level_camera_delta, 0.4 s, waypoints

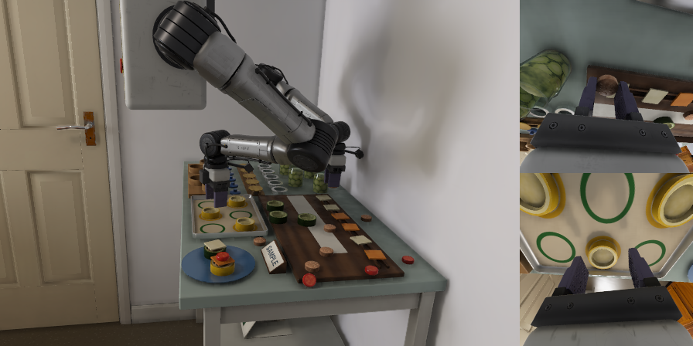R -116 432 1131, 0 100 0, 43 0 -90, 65. L 267 423 1316, 0 100 0, 16 0 -99, 31. Base. Camera 495, 1 29 96, 100 -4 0

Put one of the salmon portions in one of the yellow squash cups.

R553486490500510501500 L404494478500500501499 B500500500
